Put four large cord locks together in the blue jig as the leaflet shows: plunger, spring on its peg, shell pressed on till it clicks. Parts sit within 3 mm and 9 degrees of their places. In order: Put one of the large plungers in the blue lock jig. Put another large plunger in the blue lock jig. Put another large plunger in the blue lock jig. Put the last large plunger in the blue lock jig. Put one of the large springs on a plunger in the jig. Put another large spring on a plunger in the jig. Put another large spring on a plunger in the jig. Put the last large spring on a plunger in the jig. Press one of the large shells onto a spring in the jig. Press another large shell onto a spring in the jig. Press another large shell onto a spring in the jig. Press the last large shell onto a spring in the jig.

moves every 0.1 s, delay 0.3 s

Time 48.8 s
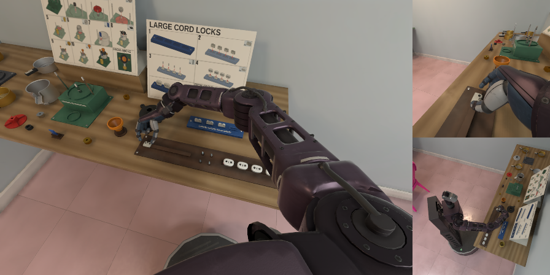C555 R448629340482577438403497525020t512517604i513562605m505537563r492534555l482533550e529577325 E478554

R499504499
R500504499
R500504498
R500503498
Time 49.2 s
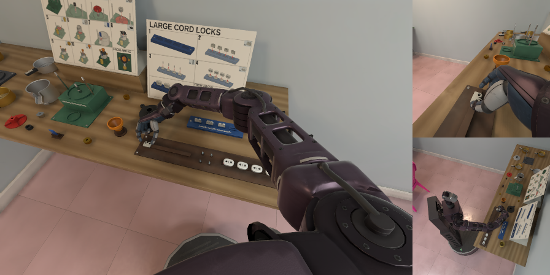C555 R448630340482577438403498525020t512517604i513562605m505537563r492534555l482533550e529578324 E478554

R499501499
hold
hold
hold
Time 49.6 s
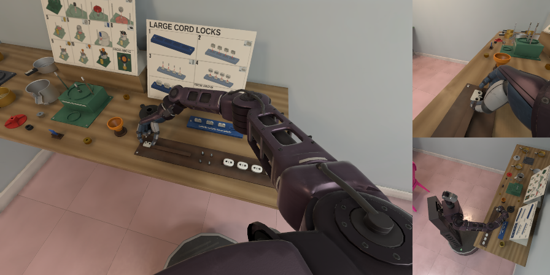C555 R448632340482577438403497525020t512517604i513562605m505537563r492534555l482533550e528579324 E478554

Rt500505500i500496500
hold
Ri500496500
Rt500504500i500496500
Ri500496500
Rt500504500i500496500
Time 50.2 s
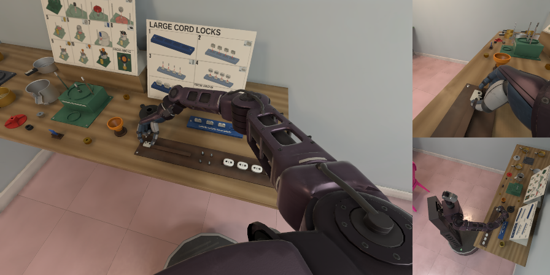C555 R448632340482577438403497525016t512520604i513560605m505537563r492534555l482533550e528579324 E478554

Rt500504500i500496500
Ri500496500
Rt500504500i500496500
Rt500504500i500501500
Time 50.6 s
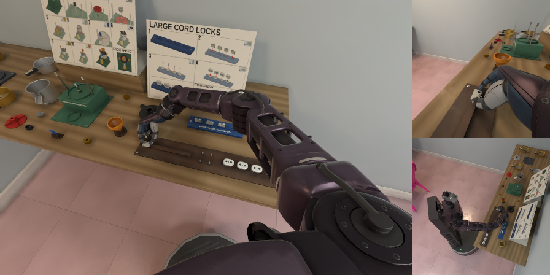C555 R448632340482577438403497525010t513524604i513555605m505537563r492534555l482533550e528579324 E478554

Rt500504500i500501500
Rt500502499i501496499
Rt500505498i501491498m500500498r500500498l501500499
Rt500508497i502488497m500500497l501500498
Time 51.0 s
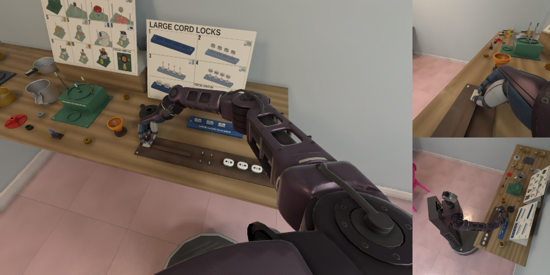C555 R448632340482577438403497525005t513527605i513553606m505537563r492534555l482533550e528579324 E478554

Rt500506498i501492498r500500497
Rt500504499i501494499m500500497l500500498
Rr500500498l500500498
Rm500500497r500501498
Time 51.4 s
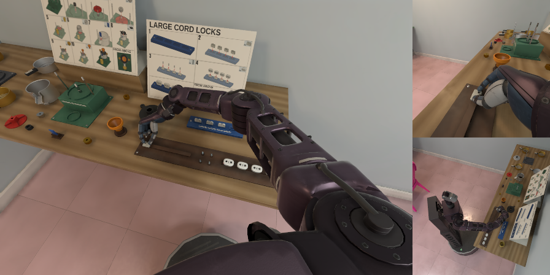C555 R448632340482577438403497525005t513528604i513552606m505537561r492534554l482533549e528579324 E478554

Ri500495498
R500498498503500499500
R500493498508500498500
R503490498513500497500e516478509
R510490499516501496500
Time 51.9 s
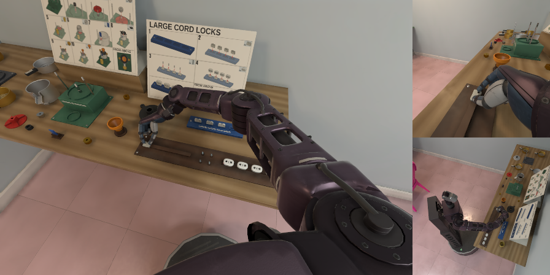C555 R448632340482577438403497525005t513527604i513552606m505537557r492534551l482533546e528579324 E478554

R518491501518501495500
R524491502518500496500t500506498i501494498l500501500
R528492502518500496500t500507498i501493498r499501499l500501499
R533493502518500495500t500508498i501492498m500500499r499501498
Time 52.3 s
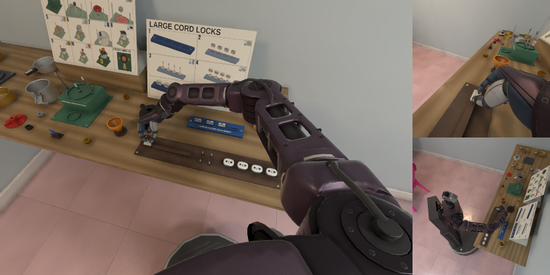C555 R450629340485587452403498525005t513527605i513552605m505537557r492534551l482533546e535571327 E478554

R536493503518500495500t500509497i501491497m500500498l500500498
R539494503517500495500t501510497i502490497m500500498r500501498l500500498
R541494503517500496500m500500498r500501498e532480493
R542495504518500496500m500501498l500501499e539493489
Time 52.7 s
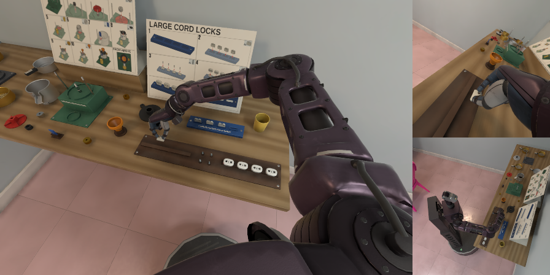C555 R463626342491597478403497525005t513527605i513552605m505537556r491535550l482534545e547557328 E478554

R544496505518500495500
R544497505518501495500
R544497505518501495500
R543499505518500495500
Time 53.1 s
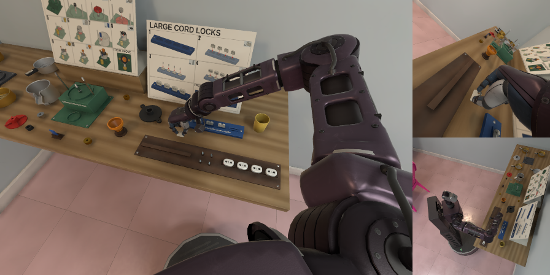C555 R481625345497600504403496525005t513527605i514551605m506538554r491536548l482534543e561549325 E478554

R541500505519500495500
R539502504519500495500t500507498i500493498
R537503504518500495500t500505499i500496499m500499501r500499501l501499501
R535504504518500495500m500499502r500499502l501499502
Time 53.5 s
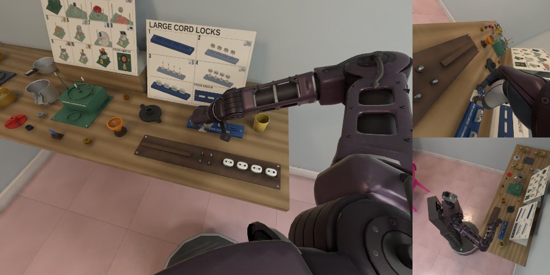C555 R500623349504595530403496524006t513527605i514551605m506538553r491536548l482535543e579553317 E478554

R530506503518501495500m500499503
R526508503518501495500r500500502
R519509502517500496500
R514511501514500497500
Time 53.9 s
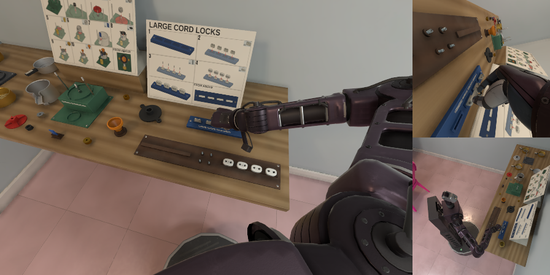C555 R516624351510583555403496524005t512527605i513552606m506537554r491535549l482534544e592557306 E478554

R509509501510500498500
hold
hold
hold
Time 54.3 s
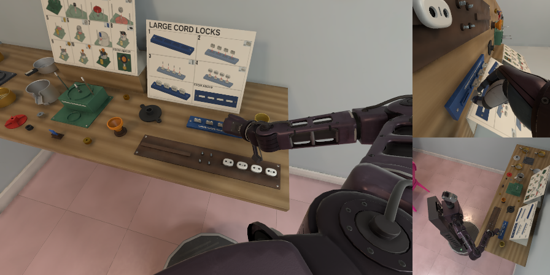C555 R526627353515567573403496523005t512527605i513552606m506537556r492535550l482534545e596562301 E478554

R499502499501503499500
R498504500502505499500
R498504500502504500500
R498503500
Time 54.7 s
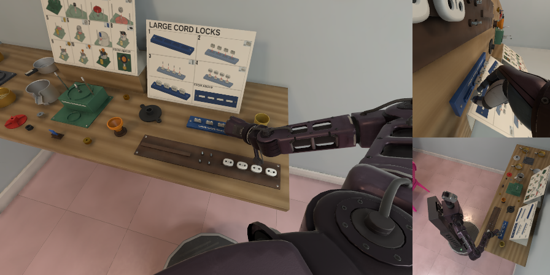C555 R527628353515564575403496523005t512527605i513552606m506537556r492535550l482534545e596563300 E478554

R499503499
R500503499
R500503499
R499503499
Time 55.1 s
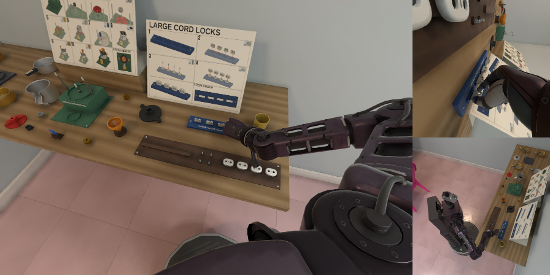C555 R527630353519562576404495528005t512527605i513552606m506537556r492535550l482534545e594564302 E478554

hold
R499500500
hold
hold
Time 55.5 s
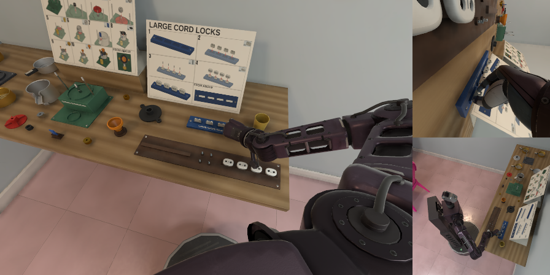C555 R527632353519562576404495528005t512527605i513552606m506537556r492535550l482534545e594565302 E478554

Rt501504499m500500501l500500501
Rt501501499i500498499m500500502r500500501
Rt501496500i500504500m500500504r500498503l500499503
Rt500492500i499508500m500500505r500499504l500499503
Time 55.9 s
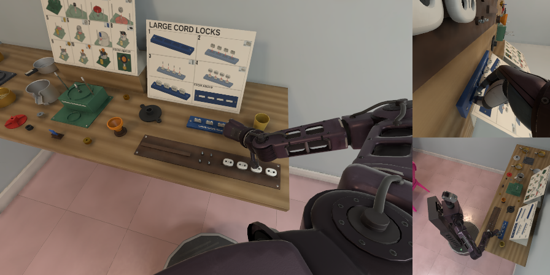C555 R527632353519562576404495528005t512527605i513552606m506537556r492535550l482534545e594565302 E478554

Rt500492500r500499503l500499503
hold
Rr500500501
Rr500500501
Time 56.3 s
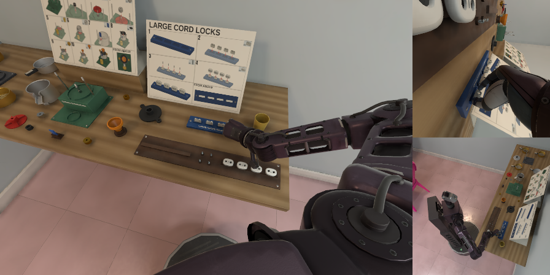C555 R527632353519562576404495528012t513522604i513557606m506537561r492534554l482533548e594565302 E478554

hold
R499500499
R499499498
R499497497
R499494496
R498490495
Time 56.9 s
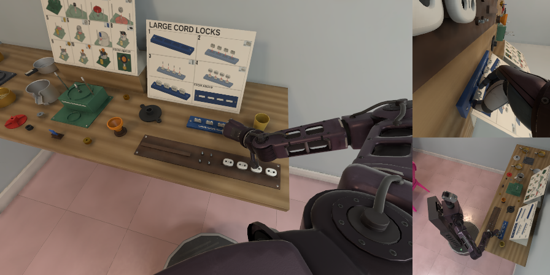C555 R527632353519562576404495528017t513518604i512560606m506537562r492534555l482533550e594565302 E478554

R497487494
R498491496
hold
hold
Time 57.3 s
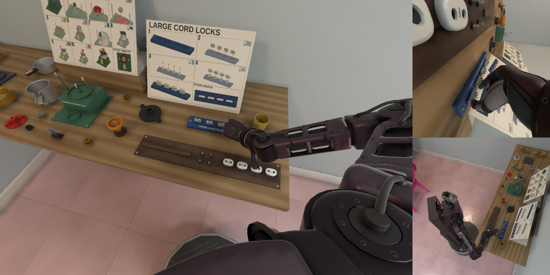C555 R526629352519562576404495528017t513518604i512560606m506537562r492534555l482533550e595564301 E478554

hold
R494496490500493499500t500505500i500494500
R487493480500486499500
R481493471500483499500i500494499e506494495
R477496466501482499500t500504500e501498499
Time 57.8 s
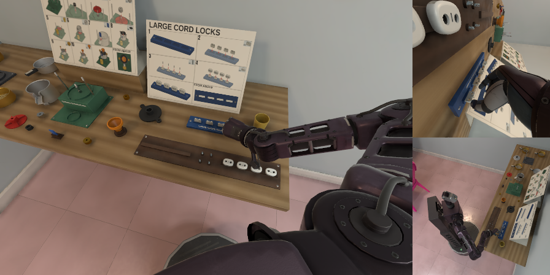C555 R526627351519562576404496527017t513519604i512559606m506537562r492534555l482533550e595564301 E478554

R474499462501482498500t500501500i500496499
R474502461500483498500t500505499i501493499m500500499r500500499l501500499
R475505462500483499500t500501500i500499500m499500500r500500501l501500500
R477507466500483499500t500506499i500497499m500500499r500500499
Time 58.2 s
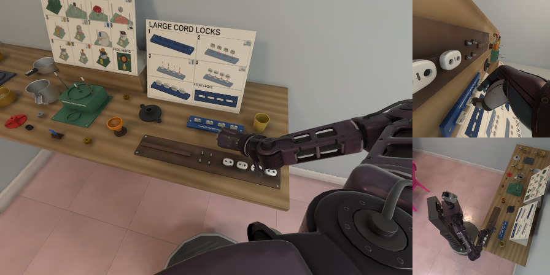C555 R517624338500561579400497502008t513524604i513553605m506537562r492534555l482533550e597562299 E478554

R481510473500486499500t500500501i500504501m500500501r500500501l500500501
R487511481500489499500
R493508490
R497502497500498500500t500499500i499502500
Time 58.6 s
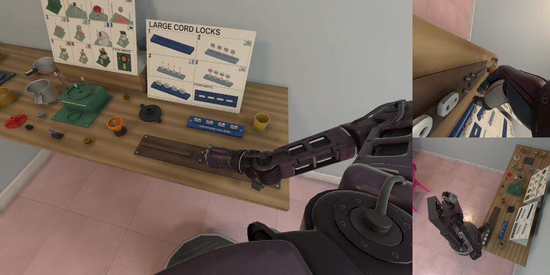C555 R506627323482561577402500478002t513528604i513548604m505537561r492534555l482533549e594565302 E478554

R499500499
hold
hold
R499504500
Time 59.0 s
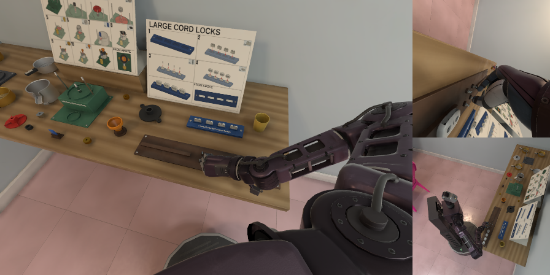C555 R504629319477561576404500470006t513526605i513552605m505537562r492534556l482533550e592567303 E478554

R499507500
R499507500
R500506500
R500505499
hold
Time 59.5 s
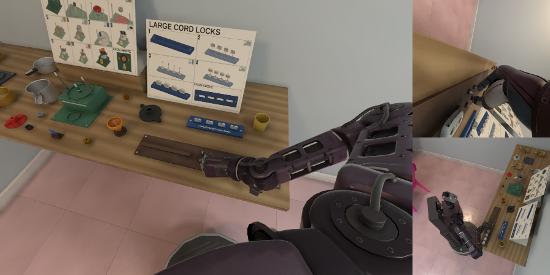C555 R504631319477561576404500470006t513526604i513553605m505537562r492534556l482533550e592568303 E478554

R499501500
hold
hold
hold
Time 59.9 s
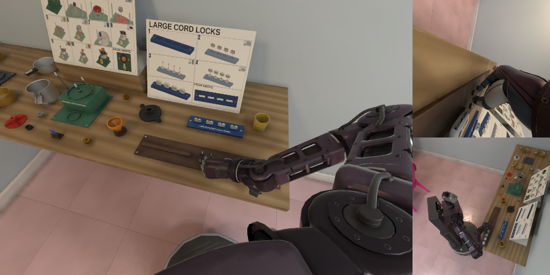C555 R504633319477561576404500471006t513526604i513553605m505537562r492534556l482533550e592569303 E478554

Rt500505500i500496500
hold
Rt500505500i501496500
Rt500502500i500499500r500500499
Rt500502500i500499500m500500499l500500499
Ri500499500
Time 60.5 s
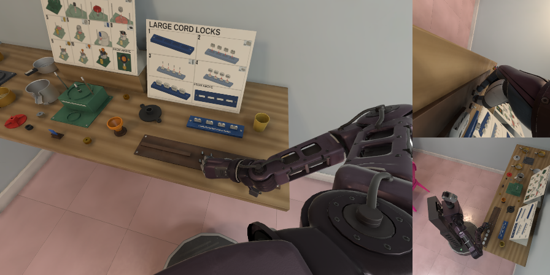C555 R504633319477561576404500471002t513529605i513550605m505537562r492534556l482533550e592570303 E478554

Rt500502499r500500499
Rt500502499r500500501
Ri500499499r500500499
Rm500500499
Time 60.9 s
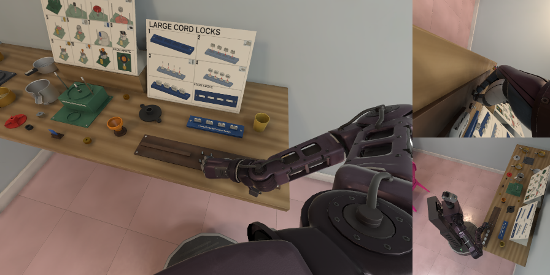C555 R504633319477561576404500471000t513532605i513549605m505537562r492534555l482533549e592570303 E478554

hold
R499499500i500499500
R499498500l500500499
R499496499e502495501
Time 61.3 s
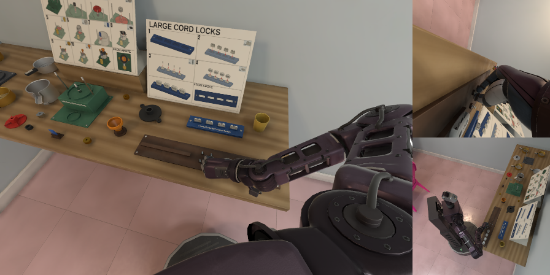C555 R504633319477561576404500471000t513533604i513548605m505537561r492534554l482533549e592570303 E478554

R499494499e502494501
R499492500e504493500
R499490500
R498489504500502500500
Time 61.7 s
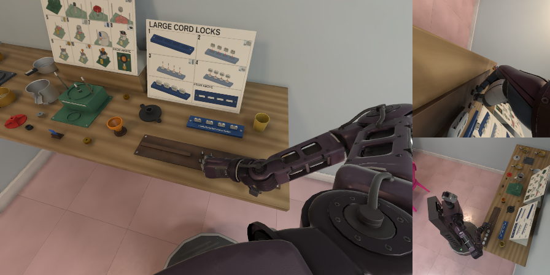C555 R504632319477561576404500471000t513533604i513548605m505537561r492534554l482533548e592569304 E478554

R495488514500506500500
R492489525500510500500
R490490534501511500500
R488491540501511500500
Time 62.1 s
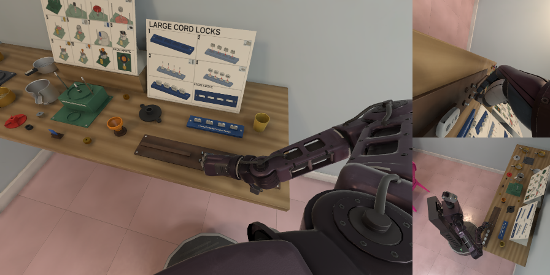C555 R504628320478561576404500472000t513533604i513548605m505537561r492534554l482533548e592566304 E478554

R487492544501511500500e479494519
R487494545501511500500
R487495545501511500500
R487498543501511500500
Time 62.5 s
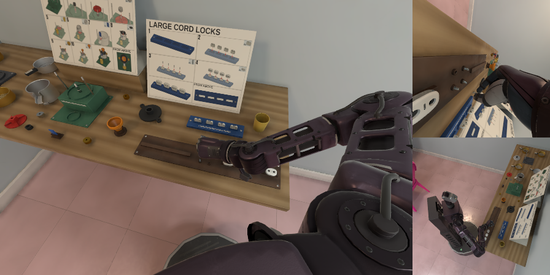C555 R500624334489561579401500486000t513533604i513548605m505537561r492534554l482533548e587565309 E478554

R488500539501511500500
R490504532501510500500
R493507523501508500500e482503509
R496507513501505500500
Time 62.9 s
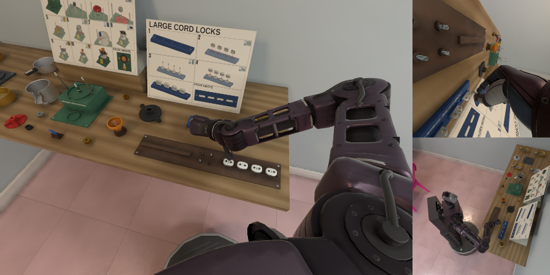C555 R496622353502560580400500503000t513533604i513548605m505537561r492534554l482533548e577564317 E478554

R498503505
hold
hold
hold
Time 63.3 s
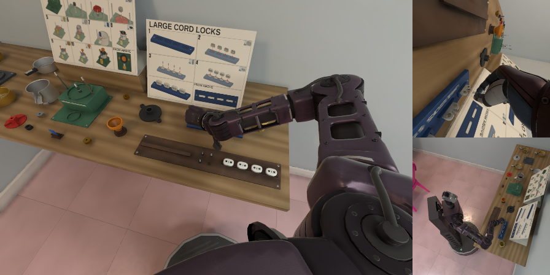C555 R493625364512559580401500515000t513533604i513548605m505537561r492534554l482533548e569565321 E478554

hold
R500501499499500502500
R501503499499500505500
R501503500
R500502500
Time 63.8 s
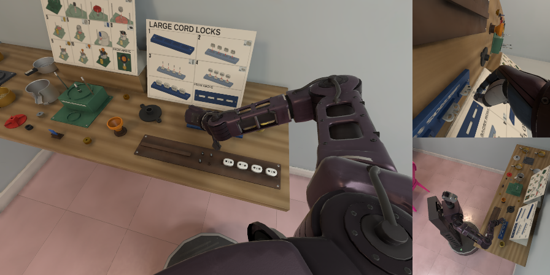C555 R493625365511559580401499515000t513533604i513548605m505537561r492534554l482533548e569566321 E478554

hold
R498500499
R498500499
R499500498
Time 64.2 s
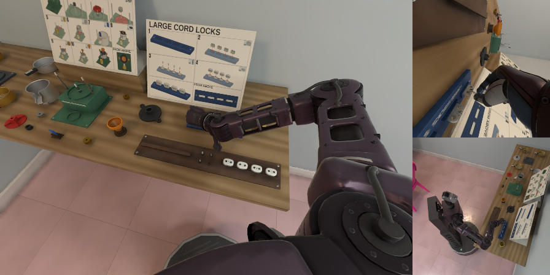C555 R493626365509560579401495515000t513533604i513548605m505537561r492534554l482533548e570567320 E478554

hold
R500500499
hold
R501500500
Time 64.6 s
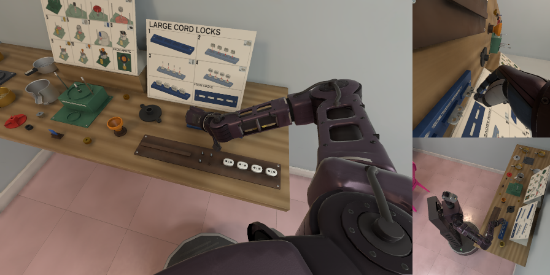C555 R493627365509560579401495515000t513533604i513548605m505537561r492534554l482533548e570568320 E478554

R500501500
R499501499
R499502499
R499502499
